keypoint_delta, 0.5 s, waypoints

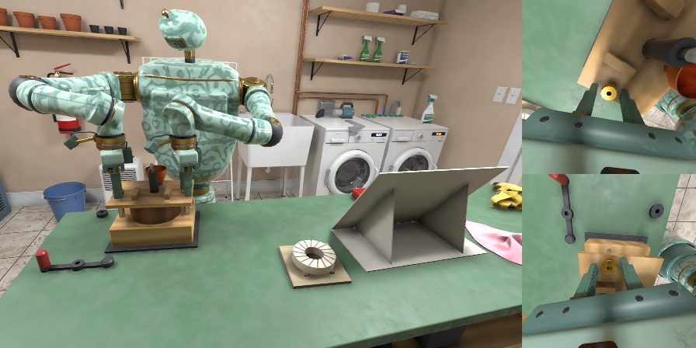R -365 341 647, -1 100 0, -46 0 89, 40. L -191 342 679, 0 100 -1, -46 0 89, 40. Base. Camera 493, 2 39 92, 100 -6 0

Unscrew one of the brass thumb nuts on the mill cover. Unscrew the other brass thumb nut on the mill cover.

R500500500485499538515499463 L500500500514499463484500538 B500500500
